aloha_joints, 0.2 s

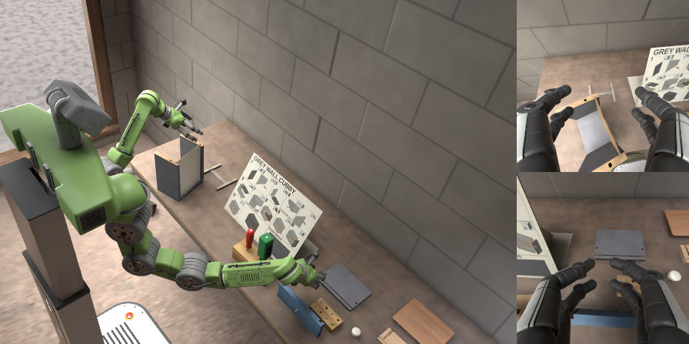R joints 46 8 50 52 60 -94 73, 592 -536 966, 69 3 -72, 4 -100 -1, 20, tips 18 -18 147, 18 18 147, -18 18 146, -18 -18 147. L joints 10 -18 85 73 55 -119 117, 594 223 1150, 70 -13 -70, -18 -98 0, 93, tips 18 54 147, 18 -54 147, -18 -54 147, -18 54 147. Torso joints 721. Base. Camera -285 -1060 2340, 53 52 -67, 75 -65 8
[0.169, -0.307, 1.486, 1.269, 0.953, -2.080, 2.049, 0.74, 0.018, 0.054, 0.147, 0.018, -0.054, 0.147, -0.018, -0.054, 0.147, -0.018, 0.054, 0.147, 0.801, 0.131, 0.874, 0.906, 1.056, -1.649, 1.275, 0.16, 0.018, -0.018, 0.147, 0.018, 0.018, 0.147, -0.018, 0.018, 0.146, -0.018, -0.018, 0.147, 0.721, 0.000, 0.000, 0.000]

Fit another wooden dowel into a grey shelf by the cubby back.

[0.169, -0.306, 1.486, 1.269, 0.952, -2.080, 2.049, 0.74, 0.018, 0.055, 0.147, 0.018, -0.055, 0.147, -0.018, -0.054, 0.147, -0.018, 0.054, 0.147, 0.862, 0.278, 0.705, 0.781, 1.017, -1.506, 1.108, 0.16, 0.018, -0.018, 0.147, 0.018, 0.018, 0.147, -0.018, 0.018, 0.146, -0.018, -0.019, 0.146, 0.721, 0.000, 0.000, 0.000]
